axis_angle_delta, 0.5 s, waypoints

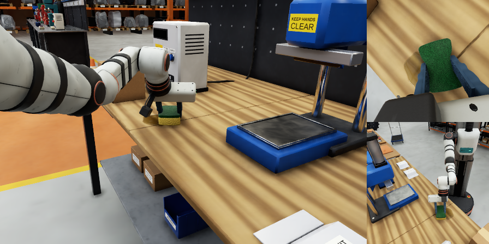R 686 -148 884, 52 11 -84, 22 -98 0, 47. Camera -71 -432 1175, 89 26 -37, 28 -96 1

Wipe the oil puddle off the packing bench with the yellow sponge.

position: -0.5 5.3 -0.3; rotation: 0.74 0.60 0.30 0.4; gripper: 4.5
